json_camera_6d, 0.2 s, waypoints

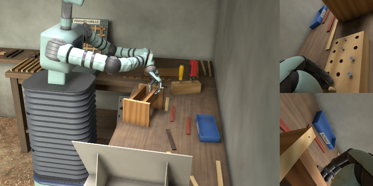R 80 -5 1845, -29 96 -3, 84 23 -48, 22, tips 12 19 105, 17 52 106, 4 55 105. L 100 -75 2215, -1 92 40, -65 -30 69, 16, tips 13 -24 104, 17 -53 106, 4 -54 105. Base. Camera 893, 2 -91 -41
{"right": {"position": [0.080, -0.005, 1.845], "rotation": [0.456, 0.168, 0.874, 0.843, 0.234, -0.484], "gripper": 0.022, "thumb": [0.012, 0.019, 0.105], "index": [0.017, 0.052, 0.106], "middle": [0.004, 0.055, 0.105]}, "left": {"position": [0.100, -0.075, 2.215], "rotation": [-0.756, 0.255, -0.603, -0.655, -0.302, 0.693], "gripper": 0.016, "thumb": [0.013, -0.024, 0.104], "index": [0.017, -0.053, 0.106], "middle": [0.004, -0.054, 0.105]}, "base": [0.000, 0.000, 0.000]}

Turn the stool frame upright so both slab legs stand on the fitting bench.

{"right": {"position": [0.084, -0.036, 1.836], "rotation": [0.455, 0.168, 0.874, 0.843, 0.233, -0.484], "gripper": 0.048, "thumb": [0.013, 0.007, 0.104], "index": [0.017, 0.067, 0.106], "middle": [0.004, 0.068, 0.105]}, "left": {"position": [0.100, -0.076, 2.215], "rotation": [-0.749, 0.264, -0.607, -0.662, -0.305, 0.684], "gripper": 0.007, "thumb": [0.013, -0.028, 0.104], "index": [0.018, -0.046, 0.105], "middle": [0.004, -0.048, 0.105]}, "base": [0.000, 0.000, 0.001]}
